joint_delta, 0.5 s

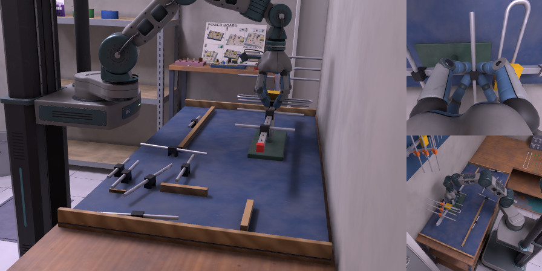R joints 40 -56 37 74 0 69 -27, 636 24 134, 1 0 -100, 73 68 1, 23, tips 0 -19 156, 19 0 156, 0 22 156, -22 0 157. Torso joints 584. Base. Camera 696 -1388 445, -18 94 -29, 98 20 3

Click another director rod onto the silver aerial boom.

R496506500496497507500508t500495500i505500500m500505500r495500500 B500500500
